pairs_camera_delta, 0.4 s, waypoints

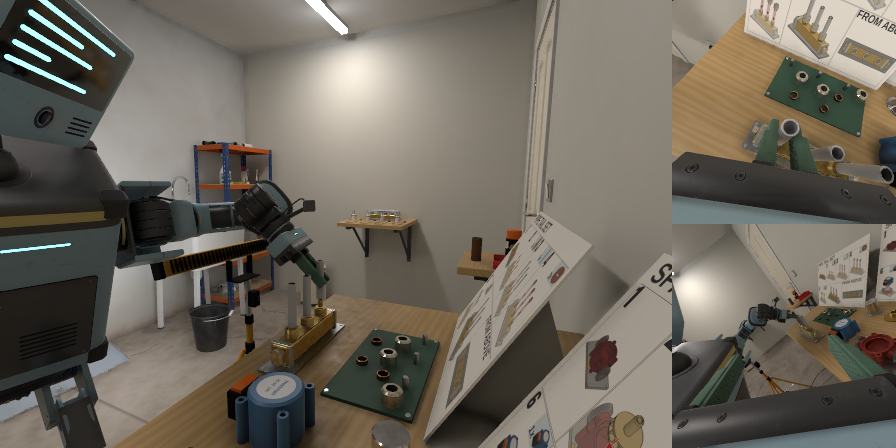R -421 16 245, 65 -2 76, 68 47 -57, 110. L -30 116 697, 67 74 -6, -22 12 -97, 15. Camera 324, 0 -99 -13

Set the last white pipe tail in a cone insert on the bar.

R: position x=+0 y=+0 z=+0 | L: position x=+0 y=+8 z=+2 grip=-6
